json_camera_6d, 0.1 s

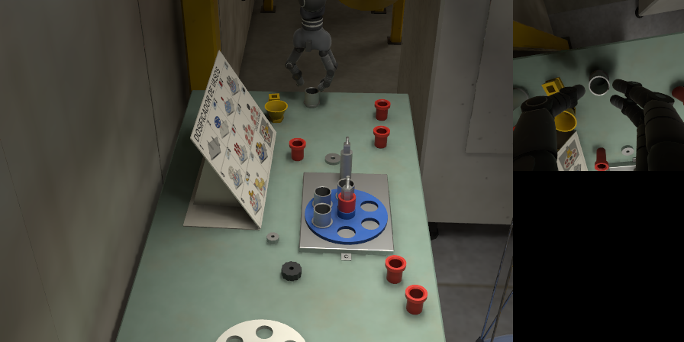R 164 -268 2194, 3 80 60, 96 15 -25, 45, tips 0 -35 177, 15 33 178, -15 32 178. Base. Camera 2009, -3 -80 -60
{"arm": {"position": [0.164, -0.268, 2.194], "rotation": [0.288, -0.580, 0.762, 0.957, 0.147, -0.249], "gripper": 0.045, "thumb": [0.000, -0.035, 0.177], "index": [0.015, 0.033, 0.178], "middle": [-0.015, 0.032, 0.178]}, "base": [0.000, 0.000, 0.000]}

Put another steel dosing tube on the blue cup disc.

{"arm": {"position": [0.164, -0.266, 2.195], "rotation": [0.288, -0.580, 0.762, 0.957, 0.147, -0.249], "gripper": 0.046, "thumb": [0.000, -0.036, 0.177], "index": [0.015, 0.034, 0.178], "middle": [-0.015, 0.034, 0.178]}, "base": [0.000, 0.000, 0.000]}
